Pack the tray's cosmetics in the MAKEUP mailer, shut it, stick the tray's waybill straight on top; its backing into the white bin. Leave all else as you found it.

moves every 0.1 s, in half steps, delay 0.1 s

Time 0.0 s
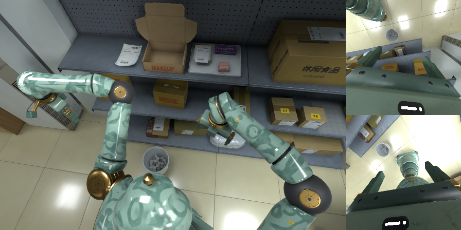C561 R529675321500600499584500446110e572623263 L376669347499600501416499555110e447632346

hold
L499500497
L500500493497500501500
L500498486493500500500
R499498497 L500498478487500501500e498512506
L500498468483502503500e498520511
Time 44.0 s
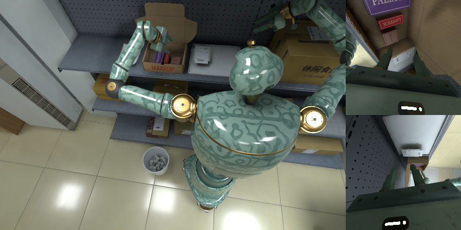C561 R590651456434568532480524405040e670641388 L487676454548578541535441572057e427663375

R491464569479530541500
R494476544486520527500
R497488515495508511500
hold
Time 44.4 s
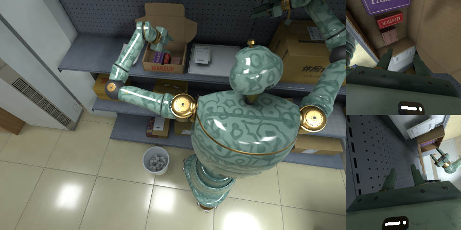C561 R589644470424554537456500410040e665644393 L487676454549577541535440572057e427663374

hold
R500500500
hold
B500500501
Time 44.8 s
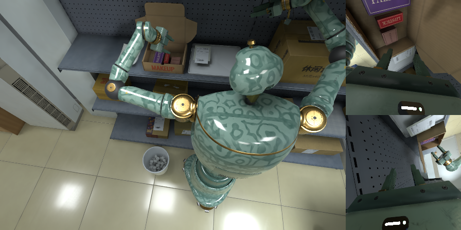C561 R589644470424553537456500410040e665644393 L487676454549577541535440572057e427663374

B499504510
B495510526
B491517543
L491500496 B489521555
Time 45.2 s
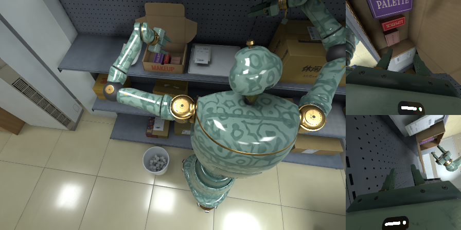C561 R579644471422553533461500408040e655644400 L479676449546578543532440574057e419663363

B488524561
B488523560
B489521553
B492515539
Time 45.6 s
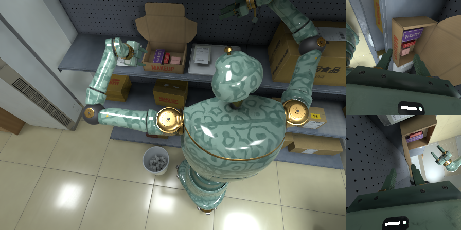C561 R545644468418553520476500403040e636644410 L450676430539577550519440578057e408663340

B496509524
hold
hold
hold
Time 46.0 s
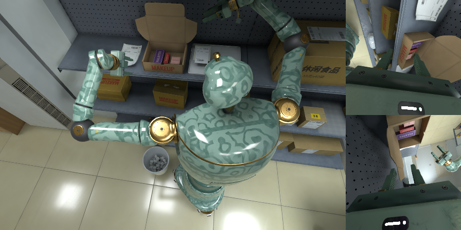C561 R529644465416553514484500401040e625644414 L438676420535577553513440579057e403663326

hold
hold
hold
hold
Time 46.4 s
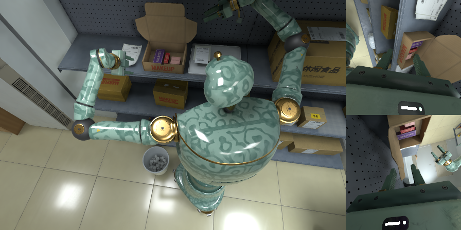C561 R530643465416553514484500401040e625644414 L438676420535577553513440579057e403663326

hold
hold
hold
L495488535
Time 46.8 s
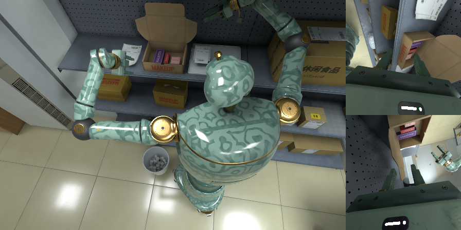C561 R530644465416553514484500401040e625644414 L438676420535577553513440579057e403663327

L490476571
L489472587
L487472586
L487472583
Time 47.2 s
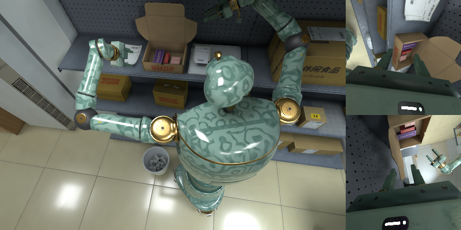C561 R530644466416553514484500401040e625644414 L436672433535577553513440579057e404660339

L488472581
L487472583
L487472583
L487474579
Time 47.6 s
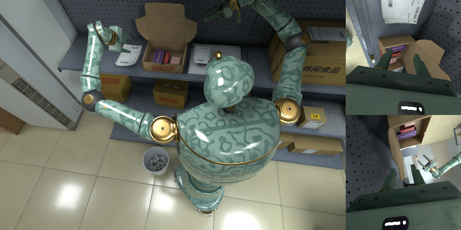C561 R530644465416553514484500401040e625644414 L433665453535578552513440579057e413653361

L489476573
L493484546
L496492519
L497496505
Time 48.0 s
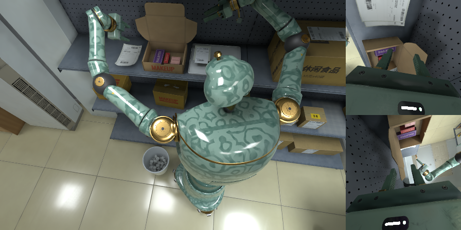C561 R530644466416553514484500401040e625644414 L431661466535578553513440579057e421648372

L499498502501500498500
hold
hold
hold
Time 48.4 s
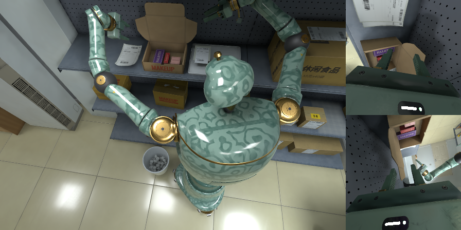C561 R530644465416553514484500401040e625644414 L431661467535577553513440579057e421648372

R497506501
R492520509498496499500e494494498 L499498497
R486538520e484486501
R487546533e484482499
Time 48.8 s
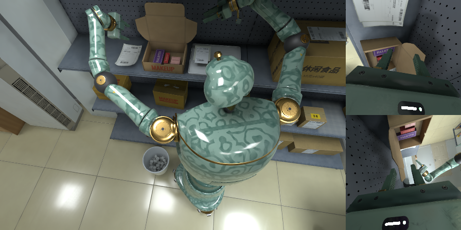C561 R529646466416553512485500401040e624644414 L431660467535577553513440579057e421648372

R495544540e482482498
R504532537502502501500e487486498
R506520523502504501500e496496499
R503506509e498496499
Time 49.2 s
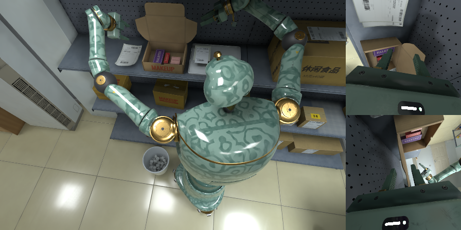C561 R528656475416553513485499401040e621640414 L431661467535577553513440579057e421648372

hold
hold
hold
hold
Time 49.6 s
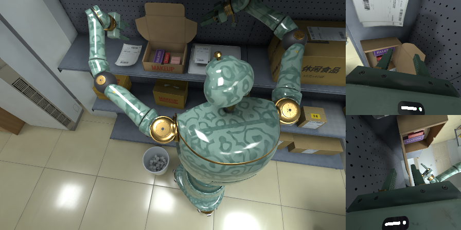C561 R528656475416553513484500401040e620640414 L431661467535577553513440579057e421648372

hold
hold
hold
R501498498
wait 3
R499500497e501492496
Re497476491
Re493464485
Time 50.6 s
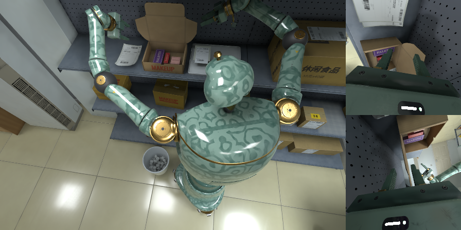C561 R528656475416553513484499401040e620637413 L431661467535577553513440579057e421648372

R501496498e490460483
Re487462484
R501498498502500501500e484462484
Re482464483
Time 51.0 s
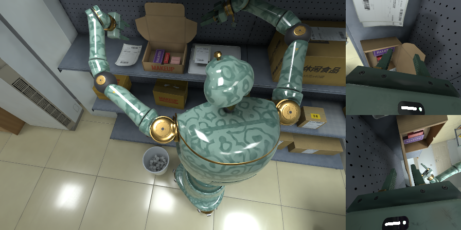C561 R528656475416553513484500401040e617629409 L431661467535577553513440579057e421648372

Re480470486
hold
hold
hold
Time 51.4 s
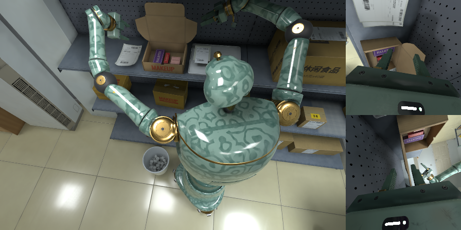C561 R528656475416553514484500401040e615625407 L431661467535577553513440579057e421648372

R467522502
R437540503
R442536504
R467520502
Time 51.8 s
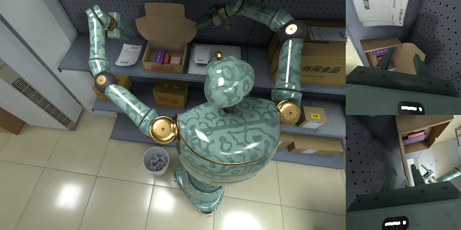C561 R520662476416553513484500401040e611627410 L431661467535577553513440579057e421648372

R488508499500500500500
hold
hold
R501498498500500500460
